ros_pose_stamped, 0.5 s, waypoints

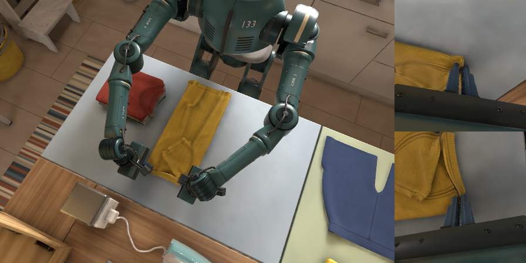R 616 -70 18, -12 35 -93, 99 3 -11, 5. L 608 68 18, -11 -35 -93, 99 -2 -11, 7. Base. Camera 774 167 978, -35 -14 -93, -42 91 2
right_pose: {position: {x: 0.6162, y: -0.0703, z: 0.0176}, orientation: {x: -0.691, y: -0.698, z: -0.083, w: 0.167}}
right_gripper: {position: 0.0054}
left_pose: {position: {x: 0.6076, y: 0.0676, z: 0.0176}, orientation: {x: 0.696, y: 0.694, z: -0.163, w: 0.087}}
left_gripper: {position: 0.0067}
base: {forward: 0.0000, left: 0.0000, turn_left: 0.000}

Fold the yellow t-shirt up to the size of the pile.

right_pose: {position: {x: 0.6010, y: -0.0707, z: 0.0204}, orientation: {x: -0.693, y: -0.698, z: -0.099, w: 0.149}}
right_gripper: {position: 0.0000}
left_pose: {position: {x: 0.5918, y: 0.0689, z: 0.0199}, orientation: {x: 0.696, y: 0.696, z: -0.149, w: 0.096}}
left_gripper: {position: 0.0075}
base: {forward: -0.0001, left: 0.0001, turn_left: 0.000}
